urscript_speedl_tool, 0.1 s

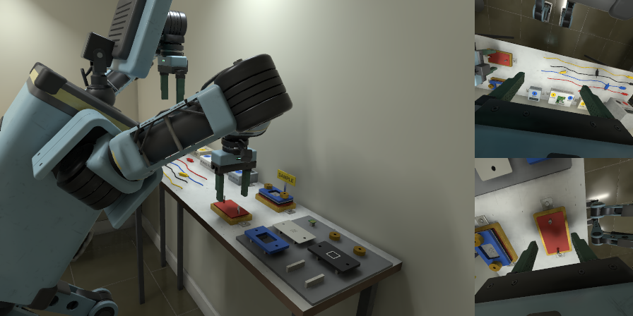R 4 342 797, 0 100 0, -84 0 -54, 66. L -190 119 980, 0 100 0, -54 0 84, 110. Base. Camera 402, 2 29 96, 100 -5 0

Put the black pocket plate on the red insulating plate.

speedl(in_tool([0.144, -0.041, -0.020, 0.00, 0.00, 0.00]), a=5) # right
rq_move(102) # right
speedl(in_tool([0.000, 0.000, 0.000, 0.00, 0.00, 0.00]), a=5) # left
rq_move(0) # left
set_base([0.000, 0.000, 0.00])
